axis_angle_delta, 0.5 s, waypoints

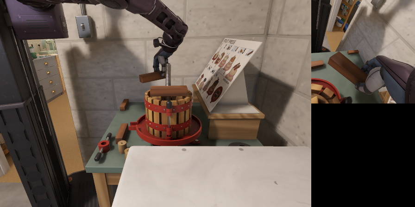R 477 -164 257, -1 0 -100, -18 98 0, 24, tips 12 20 104, 19 57 105, 5 57 105, -8 35 47, -18 35 43. Base. Camera 239 -871 423, 27 89 -38, 95 -30 -3

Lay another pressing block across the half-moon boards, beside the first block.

position: 2.2 -10.7 3.3; rotation: -0.01 0.01 -1.00 28.0; gripper: 1.0; thumb: 0.3 2.7 -1.0; index: -0.2 -1.5 -0.5; middle: 0.0 -1.4 -0.6; ring: 0.0 -0.1 0.1; little: 0.1 -0.1 0.1
base: 0.0 0.0 0.0
